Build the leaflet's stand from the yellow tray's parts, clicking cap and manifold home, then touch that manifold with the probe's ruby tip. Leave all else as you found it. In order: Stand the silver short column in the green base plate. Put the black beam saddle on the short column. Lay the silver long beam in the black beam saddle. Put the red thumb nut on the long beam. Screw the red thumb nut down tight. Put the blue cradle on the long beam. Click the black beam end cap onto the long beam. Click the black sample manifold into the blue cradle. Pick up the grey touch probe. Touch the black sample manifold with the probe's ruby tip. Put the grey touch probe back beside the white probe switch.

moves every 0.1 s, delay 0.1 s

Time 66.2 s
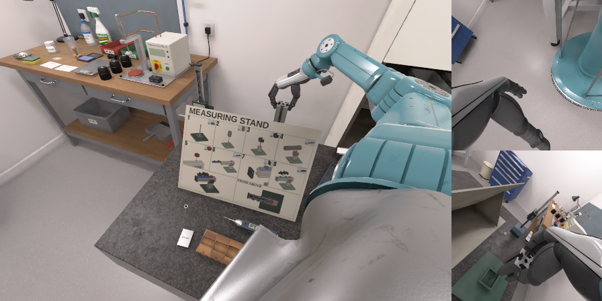C545 R550600411501600500407500536033t515522624i521570625m504570625e587553336 L450723169535588468566453441096t515512623i521394624m504394625e456601146 E452545

hold
hold
R500511500
R500523500
R500531500
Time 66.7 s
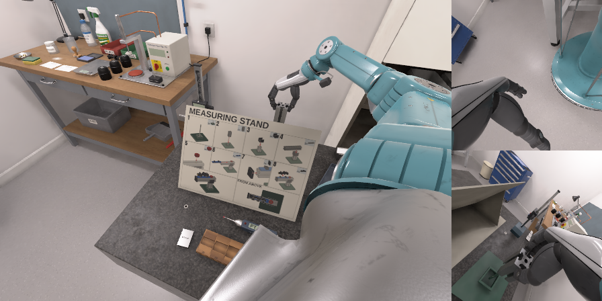C545 R550601412501600500407501536033t515522624i521570625m504570625e587553336 L450723169535588468566453441096t515512623i521394624m504394625e456601146 E452545

R500534500
R500536500
R500535500
R500535501
R500533500
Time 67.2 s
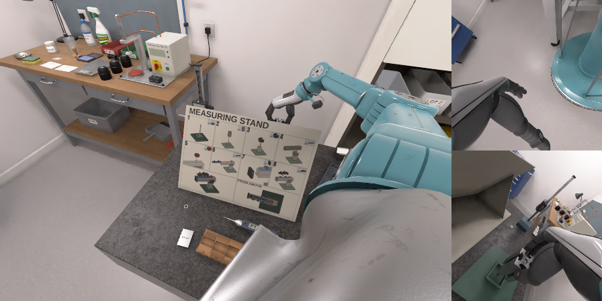C545 R550619411501600500407501536033t515522624i521570625m504570625e583561337 L450723169535588468566453441096t515512623i521394624m504394625e456601146 E452545

R500526500t500515497i500492498m500495498
R500519500
R500513500
R500511500
R500506500
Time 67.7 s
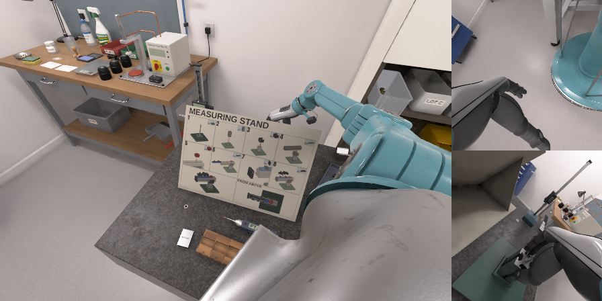C545 R550634411501600500407501536033t515522624i521570625m504570625e578569337 L450723169535588468566453441096t515512623i521394624m504394625e456601146 E452545

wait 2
R500500500t501511498i500494499m500496499
Rt500504500i500498500m500498500
Rt500499500i500501500m500501500
Rt500499500i500501500m500501500
Rt500499500i500502500m500502500
Rt500498500i500502500m500503500
Rt500495500i500506500m500506500
Rt500491500i500508500m500508500
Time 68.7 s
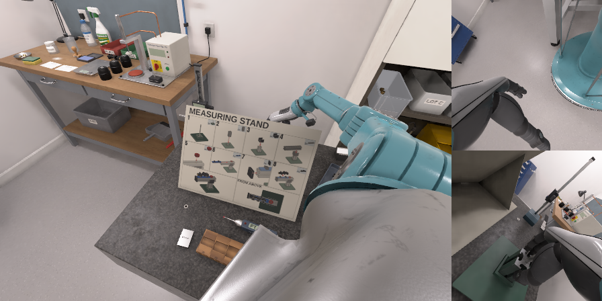C545 R550636412501600500407501536038t514519625i521572626m504573626e577570338 L450723169535588468566453441096t515512623i521394624m504394625e456601146 E452545

Rt501494500i500507500
Rt501497500
hold
Ri500501500
R500498500
R500487500
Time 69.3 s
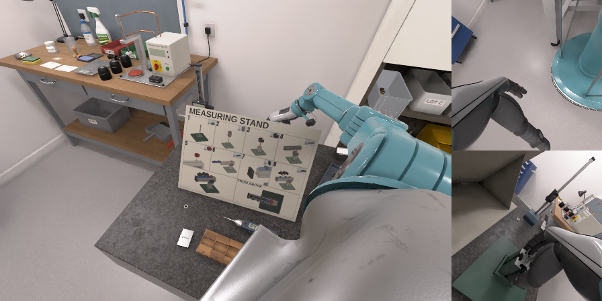C545 R550636412501600500407501536053t515512625i521580626m504581626e577570338 L450723169535588468566453441096t515512623i521394624m504394625e456601146 E452545

R501474500e514482500
R501461500
R500452500t500498500i500503500m501503500
R499449500499502500500t500495500i500506500m501506500
R497453501499504500500t500495500
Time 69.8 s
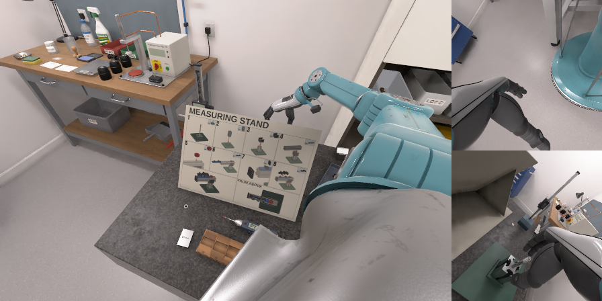C545 R550620412501600501407501536054t515512625i521581626m504581626e584559337 L450723169535588469566453441096t515512623i521394624m504394625e456601146 E452545

R492470503500506500500m500504500
R489488505500506500500
R492498505500504500500
hold
hold
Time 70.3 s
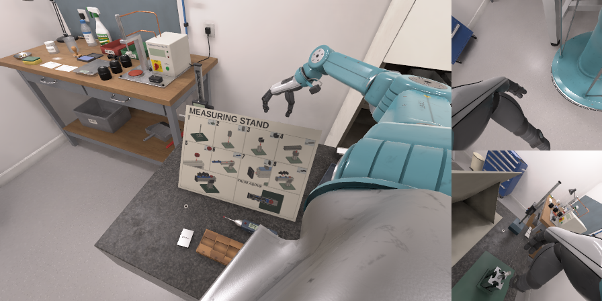C545 R547607413501600500410501544064t515507625i521586626m504587626e586552337 L450723169535588468566453441096t515512623i521394624m504394625e457601146 E452545

hold
R500500500
hold
B498500495
B494501487
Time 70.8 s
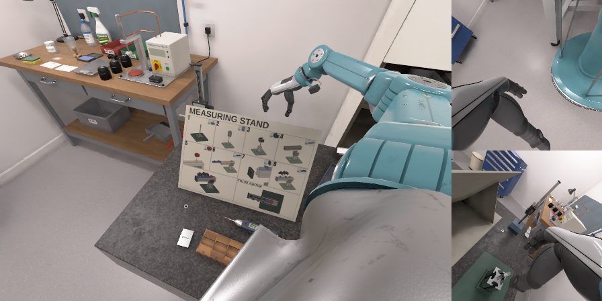C545 R547607414501600500410501544064t515507625i521586626m504587626e586552337 L450723169535588468566453441096t515512623i521394624m504394625e457601146 E452545

B490502477
B486503468
B482504460
B479505452
B477506445
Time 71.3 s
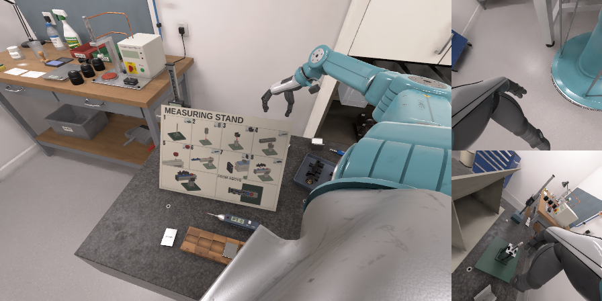C545 R547607413501600500410501544064t515507625i521586626m504587626e584552339 L450723169535588468566453441096t515512623i521394624m504394625e457601146 E452545

B474507438
B471507433
B469508429
B468509425
B467509422
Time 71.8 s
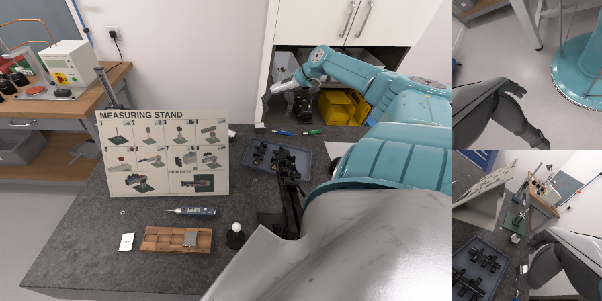C545 R547607414501600500410501544064t515507625i521586626m504587626e582552341 L450723169535588468566453441096t515512623i521394624m504394625e458601146 E452545

B467509421
B467509421
B467509422
B467509424
B469508427
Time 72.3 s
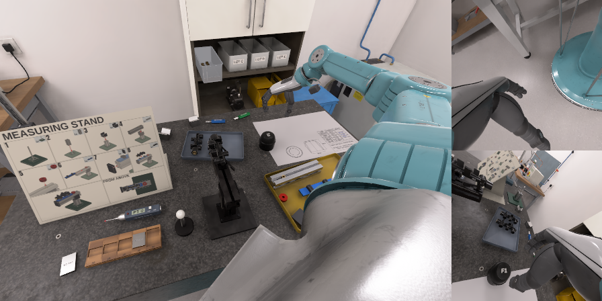C545 R547607414501600500410501544064t515507625i521586626m504587626e586552337 L450723169535588468566453441096t515512623i521394624m504394625e456601146 E452545

B471508430
B473507436
B475506442
B478505449
B481504456
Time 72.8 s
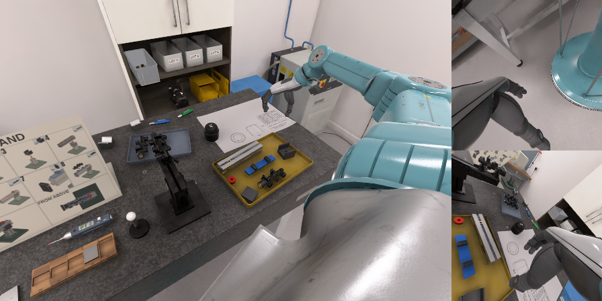C545 R547607414501600500410501544064t515507625i521586626m504587626e586552337 L450723169535588468566453441096t515512623i521394624m504394625e456601146 E452545

B485504465
B489503473
B493501482
B496500492
hold
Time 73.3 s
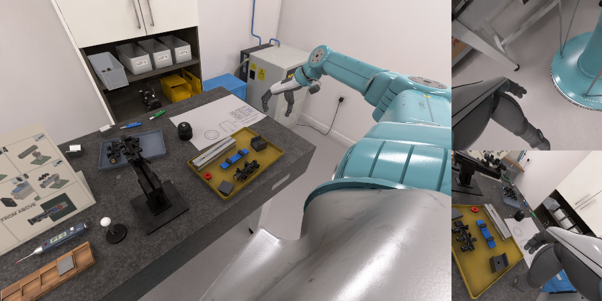C545 R547606414501600500410501544064t515507625i521586626m504587626e586552338 L450723169535588469566453441096t515512623i521394624m504394625e456601146 E452545

hold
hold
hold
hold
R496506501500504500500
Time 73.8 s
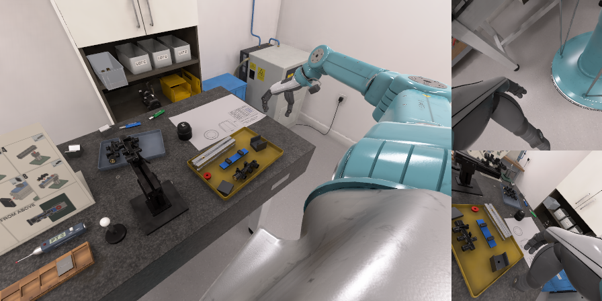C545 R547607414501600500410501544064t515507625i521586626m504587626e586552337 L450723169535588468566453441096t515512623i521394624m504394625e456601146 E452545

R491513502500509500500
R486523503500514500500
R482530504500518500500
R481536504500522500500
R483539504501523501500
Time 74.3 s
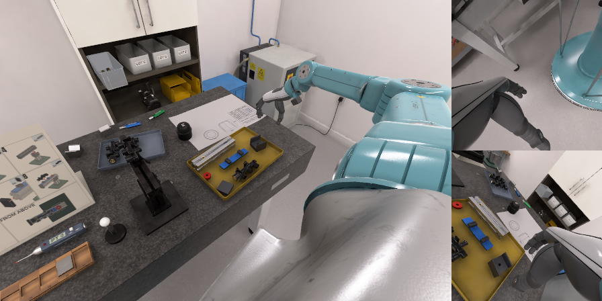C545 R540617415502600499423502564064t515507625i521586626m504587626e586553337 L450723169535588468566453441096t515512623i521394624m504394625e456601146 E452545

R487538503501522501500
R491534502501519501500
R494526501501514500500
R497518500501510500500
R499509500
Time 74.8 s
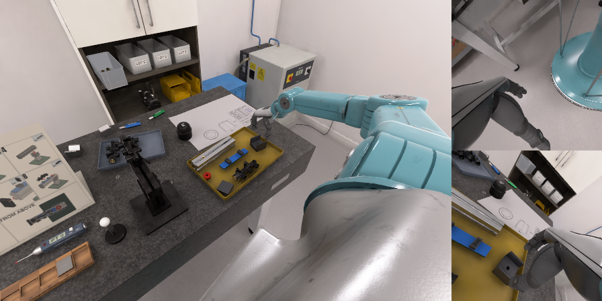C545 R535633416501600500447501585064t515507625i521586626m504587626e583561338 L450723169535588468566453441096t515512623i521394624m504394625e456601146 E452545

R500503500500502500500
R501500500
R501500500500500500500
hold
R500501500
R500507500
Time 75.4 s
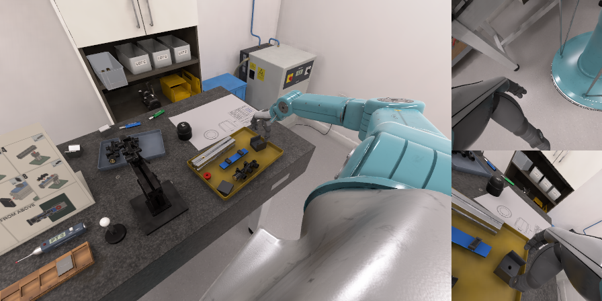C545 R535636416501600500451500587064t515507625i521586626m504587626e582562337 L450723169535588468566453441096t515512623i521394624m504394625e456601146 E452545

R500514500
R500518500
R500518500
R500516500
R500514500
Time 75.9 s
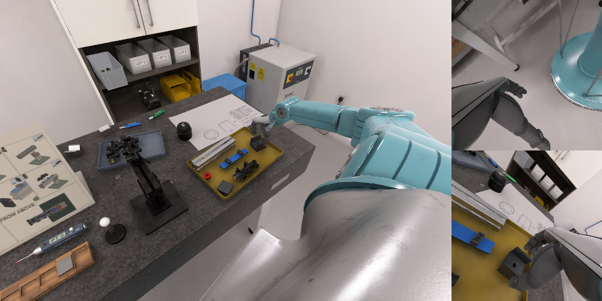C545 R535643416501600500451501587064t515507625i521586626m504587626e580568337 L450723169535588468566453441096t515512623i521394624m504394625e456601146 E452545

R500508500
hold
R500500500
Rt500502500i500498500m500497500
Rt500505500i500496500m500495500
Ri500496500
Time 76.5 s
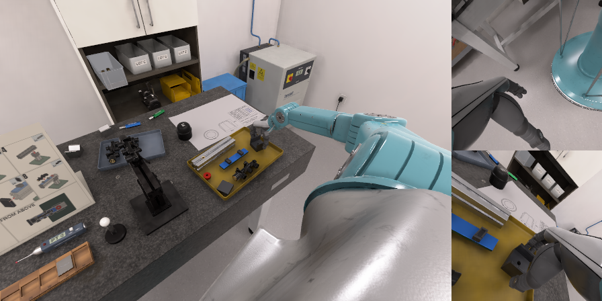C545 R535646416501600500451500587064t515507625i521586626m504587626e578571336 L450723169535588468566453441096t515512623i521394624m504394625e456601146 E452545

Rt500504500i500495500m500495500
Rt500504500i500495500m500495500
Ri500495500m500495500
Rt500504500i500495500m500494500
Rt500499500i500495500m500498500
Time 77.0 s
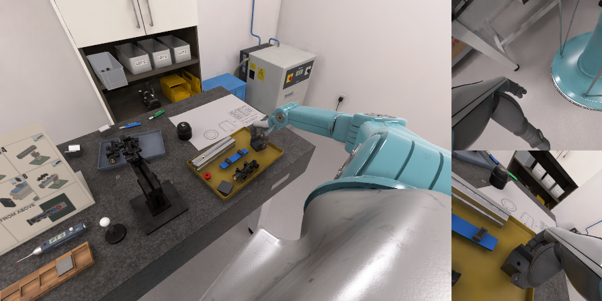C545 R535646416501600500451500587051t515513625i521579626m504579626e578571336 L450723169535588468566453441096t515512623i521394624m504394625e456601146 E452545

Rt500502500i500498500
Rt500509499i500496499m500498499
Rt501516498i500493499m500496499
Rt501517497i500491498m500495498
Rt501517497i500489498m500493498
hold
Rm500493499
